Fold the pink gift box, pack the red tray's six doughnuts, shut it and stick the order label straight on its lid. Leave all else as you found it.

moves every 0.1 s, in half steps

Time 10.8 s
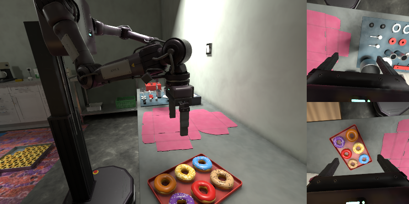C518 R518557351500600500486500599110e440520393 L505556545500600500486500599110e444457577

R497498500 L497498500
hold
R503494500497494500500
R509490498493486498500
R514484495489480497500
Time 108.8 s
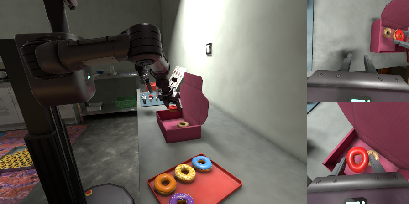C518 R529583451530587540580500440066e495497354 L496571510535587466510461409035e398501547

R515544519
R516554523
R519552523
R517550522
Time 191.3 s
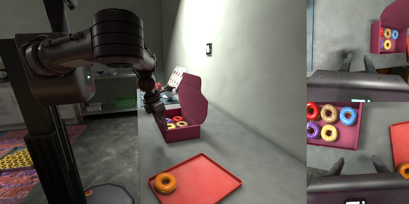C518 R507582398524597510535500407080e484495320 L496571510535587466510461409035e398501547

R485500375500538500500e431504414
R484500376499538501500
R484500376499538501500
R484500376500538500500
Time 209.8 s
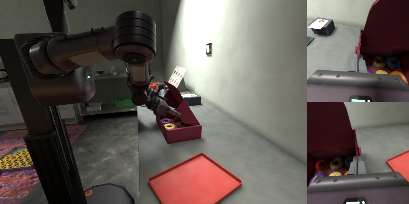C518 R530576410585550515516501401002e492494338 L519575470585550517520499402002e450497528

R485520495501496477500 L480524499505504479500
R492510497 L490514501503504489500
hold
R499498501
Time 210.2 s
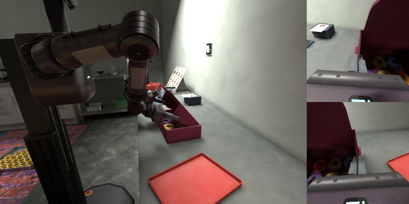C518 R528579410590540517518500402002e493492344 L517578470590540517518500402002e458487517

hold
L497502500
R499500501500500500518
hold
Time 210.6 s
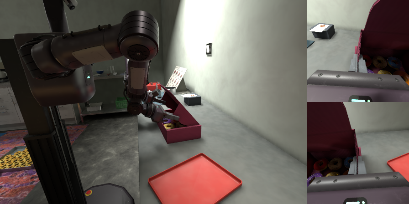C518 R528579410590540517518501402002e494492344 L517578470590540517518501402002e458487517

hold
hold
R499498501499500501500
hold
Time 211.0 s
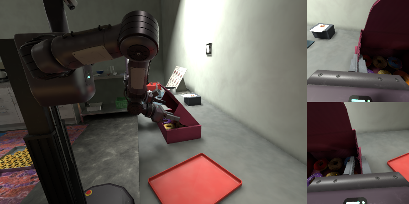C518 R528579410590541517518500402020e493493344 L517578470590540517518501402002e458487517

R496498498500500500503
R479500495
R457500488501500501500
R456500470502504511500
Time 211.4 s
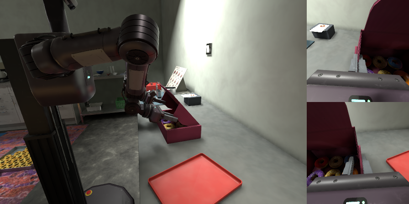C518 R524579409590541517518501402023e493496341 L517578470590540517518501402002e458487517

R474498454506508521500
R492500447511512533500
R506500448514516542500
R515500457514520547500e455498425
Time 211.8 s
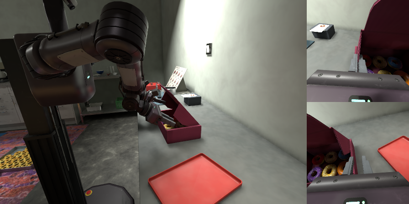C518 R522579398579560513508512401023e485493324 L517578470590540517518501402002e458487517

R517500463513522550504e464504443 Le495504507
R517488471509512546500
R513468482504498537508
R507444496502476526500
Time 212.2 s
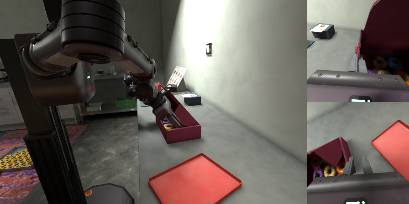C518 R526576391555582512494519402023e477491313 L517578470590540517518501402002e458487517

R502422509498456515514
R499406514493442507500
R498398518493434501506
R496400525494432500500e480466494
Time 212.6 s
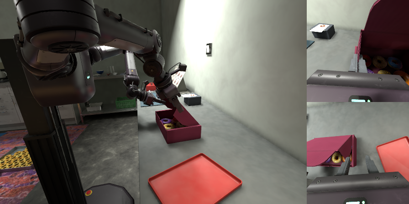C518 R526556393541587529533516407043e469487306 L517578470590540517518501402002e458487517

R496408531493430501506e498462510
R497424544492430500500
R496442558492430500505
R498462575492430500500
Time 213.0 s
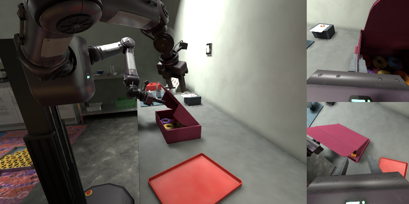C518 R526539402521589541577511437054e471478311 L517578470590540517518501402002e458487517

R499480588494430500506
R499494596494430500500e552464601
R500502600493430498506
R501506605493430498500
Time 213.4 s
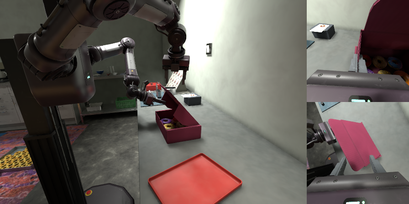C518 R526537423498591541598509485066e483470332 L517578470590540517518501402002e458487517

R500508603494432500500
R498504572496452498500
R499500528
hold
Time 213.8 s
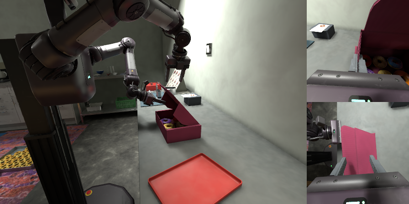C518 R527538439485592535598509520066e487467354 L517578470590539516518500402002e458486517

hold
R499500496500500500500
hold
R496506501
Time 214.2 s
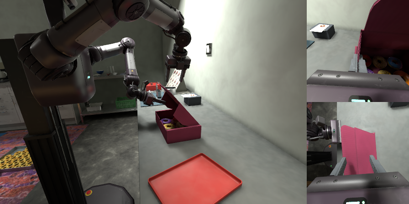C518 R527539438485592535598509519066e487467354 L517578470590540517518501402002e458487517

R493524498
R490540495
R487542495
R486536497
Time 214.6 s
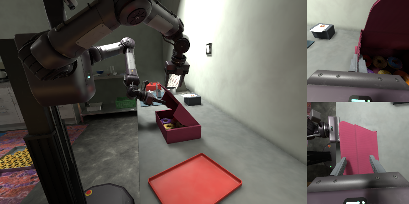C518 R526546438485592535598509519066e489471353 L517578470590540517518501402002e458487517

R485530498
R483530496
R485530495
R489532497
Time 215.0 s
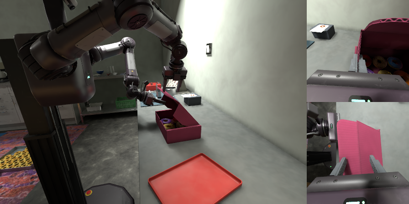C518 R522551438484592535598509519067e489473350 L517578470591539517518501402002e458487516

R492534497
R494536497
R499536499
R503534500500500497495
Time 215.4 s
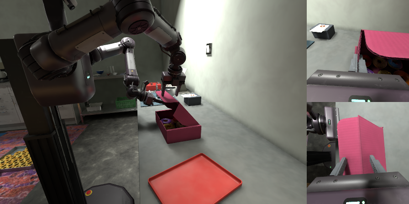C518 R521558437484592535598510519067e491477350 L517578470590539517518501402002e458487517

R506530500
R507526499500500497491
R507522499502500490500
R508516500504502483489
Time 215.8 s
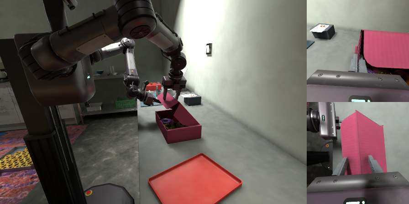C518 R522563438486592536598507520059e491479350 L517578470590539517518501402002e458487517

R504512499504502478500
R501512499504500475492
R504510499504500472500
R503510500504500469492
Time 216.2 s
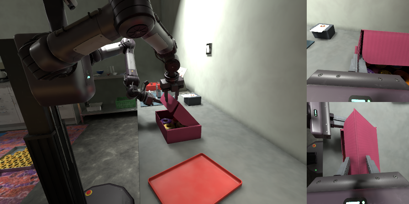C518 R524564438504592539597488519045e490479344 L517578470590539517518501402002e458487517

R506510500506500468500
R504510499507500466493
R507508499507500466500e496500487
R504506499505500471500 L499498499499500501518
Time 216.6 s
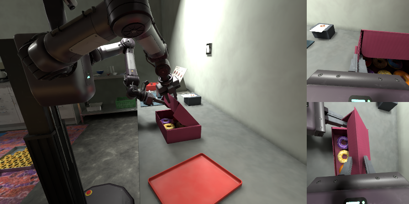C518 R525565438527586544591462518032e489479340 L517578470590540517518501402002e458487517

hold
R501504499500500494500
hold
hold
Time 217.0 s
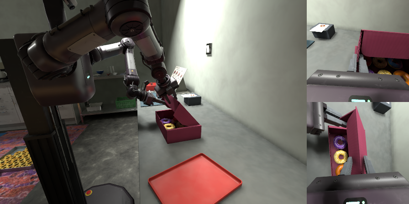C518 R525565438533583545588455517032e489479339 L517578470590540517518501402013e458487518

hold
L492500500499500501503
L469502496
L450502499498498504500
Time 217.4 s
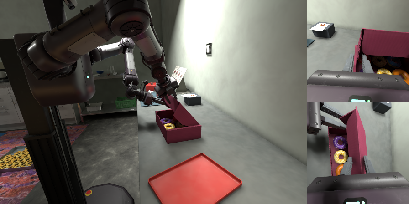C518 R525565438533583545588455517032e489479339 L514578469590541516518500402023e457487518

R501502499 L452500519490496512500
R499506499500500497500 L466500540481492520500e431494566
R489518497502500485500 L481500545476488527500e400534592
R480530494504500475500 L491502546473484533500e392562586
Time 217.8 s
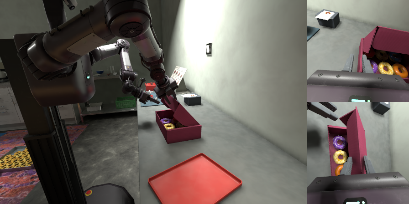C518 R524567438537580546585451517032e489480338 L507579476582555515524491403023e443489532

R478534493504500472500 L498504551472480537500e427542551
R480536494505500471500 L505504547473478538500e467508517
R482536495507500469500 L511504544482482536500e490492504
R482538492507500469500e510550499 L517502545495492529500e496488501
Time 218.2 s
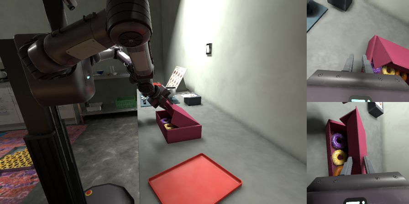C518 R520574437554568550572432514032e490485337 L507580487561578513542482411023e432494539

R482538495505500471500e510560496 L522500548509506519500e503488497
R485538495505502471500e511554509 L526502552524518511500e504488496
R486538497505502471500e518532540 L530500554534528504500
R487534495505500473500e521510573 L536500554538534500503
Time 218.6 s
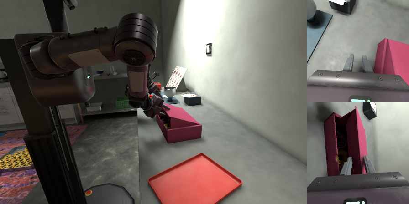C518 R517582437568552552555417510033e493495341 L514580498555582519532500405023e432492539

R492522494504500483500e513502559 L537500555543536499500e500506503
L539498557544538498500e491514505
L536498557545538496500e483524511
L539496557545538496500e481526512
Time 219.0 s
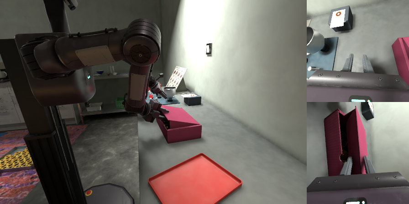C518 R516585437572546553549413509033e495495348 L523581511563573527505532405026e430494540

R499500496499500499500 L540498555547538498500e480526508
L540498555547538498500e484520506
L540498555544540498500e483522511
L542496554544540498500e479526506
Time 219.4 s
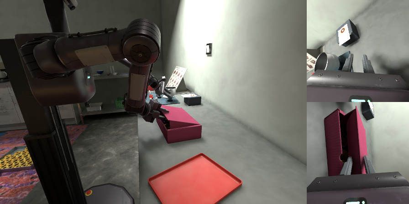C518 R516585437572546552548413510033e495495349 L532581524572562531479562424026e425499542

Re500504497 L539496554545540496500e487524504
Re499504499 L539496551545540496500e496518501
L539500548545538496500e507512496
L541506544544538498503
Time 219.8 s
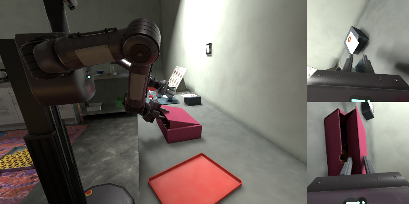C518 R516585436572546552548413510032e495495349 L541581537582550528463583459026e424503543

L541518527544540498500
L541532509544538498500
L526524498528526498500
L509506495510510499503
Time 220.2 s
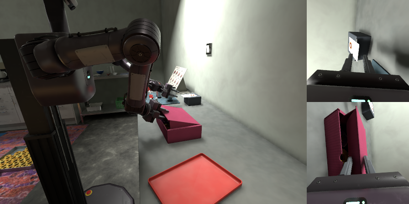C518 R516585436572546552548413510033e495495349 L550586541589542519458591495029e431506540

hold
hold
hold
hold
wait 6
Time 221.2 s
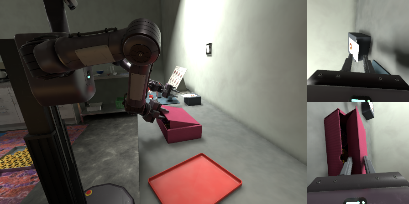C518 R516585436572546552548413510033e495495349 L550586541589542519458591495029e431506540

R496502501498500515504 L513502499
R496502501495500529509 L527508500
R499502496494500535500 L530510500500498500500
R499502496494498535510 L528510501
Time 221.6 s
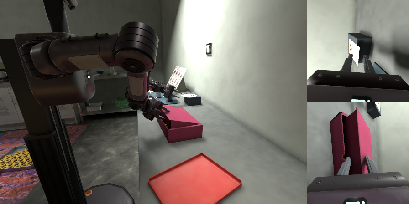C518 R515585437563559551563423512042e492500336 L555588541589542519458591495029e436508537

R497502497491498535500 L527508503500498500500
R494504497491500535509 L521506502
R492502497491500535500 L518502502
R487500498491500535510 L517500501
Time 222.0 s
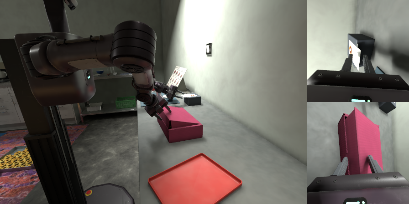C518 R515586437544576547581443516058e491499334 L560590542588542520458591495029e441510534

R485502495493500534500 L516498499
R485502495494500532508 L513496499500500500485
R480514494493500528500 L507494499
R482524495495498524500 L501496499500500500471
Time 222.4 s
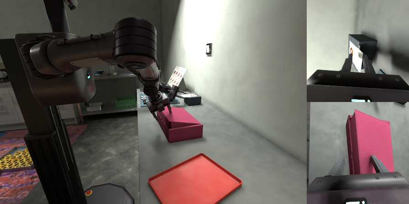C518 R512587436524587543592465518076e492497336 L564590542588542520458591494029e443511533

R485532495496498522500
R489534497495500521503
R493522498 L497496497
R497504497498500504500
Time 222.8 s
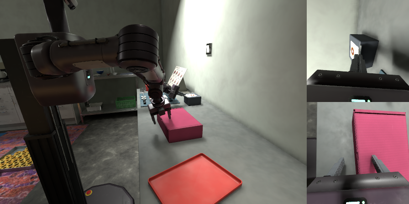C518 R510593436512591541596479519079e493500339 L564589543589541520459591494000e443511533

R500476497
R507454496500500500482
R527448491499500501500
R545456483498502504462
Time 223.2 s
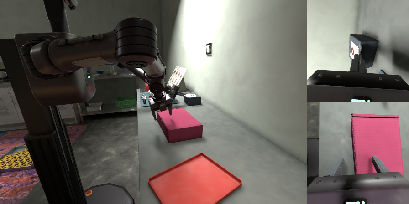C518 R512586435511591540596480519076e492496338 L564589543589541520459591494000e443511533

R560460480498502504500
R566464477498502504460
R568462476496502504473
R566464477496502504467
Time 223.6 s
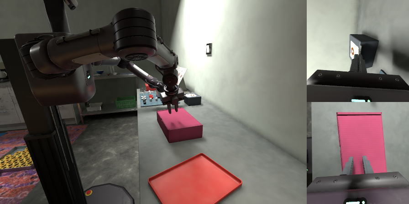C518 R527577430508592538597484518020e491492338 L564589543589541520459591494000e443511533

R565464479498502504500
R560466477498502504500e503478524
R537478485
hold
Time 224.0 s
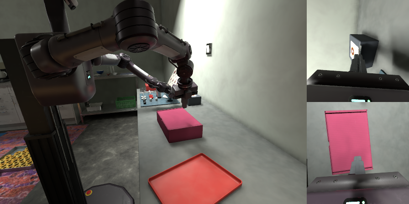C518 R539571426506593537598487517000e492487341 L564589543589541520459591494000e443511533

hold
R499498499
hold
L494500497
L494490497
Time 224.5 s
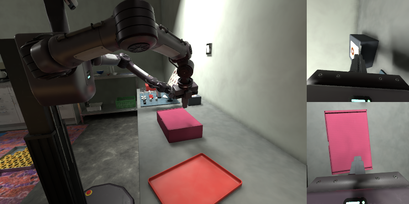C518 R539571426506593536598487517000e492487341 L564589543589541520459591494000e443511533

L492478497
L487464495
L485456495
L483450494
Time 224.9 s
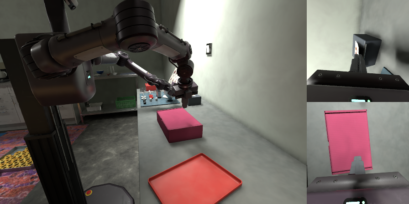C518 R539571426506593536598487517000e492487341 L562583542588542520458591494000e439507536

L481448491
L476454476
L471462456
L467476435500498500500
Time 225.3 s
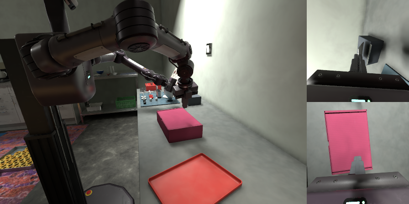C518 R539571426506593536598487517000e492487341 L557573537588542520458591494000e432501540

Re501502504 L465490418e500490500
L463496409501498499500
L464498408
L463498409500498500500
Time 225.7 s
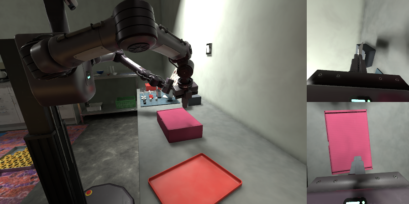C518 R539571426506593536598487517000e492487341 L549572518588542522458591494000e431500540

L463498409
L463498409500498500500
L461498408
L461498408500498500500
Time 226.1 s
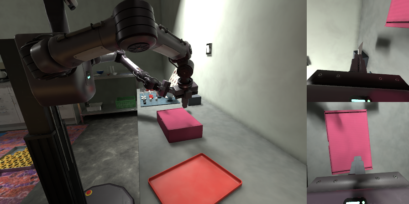C518 R539571426506593536598487517000e492487341 L541572498588542523458591493000e435501538

L463500409
L463498409500498500500
L463498409
L463498409500498500500e544536465
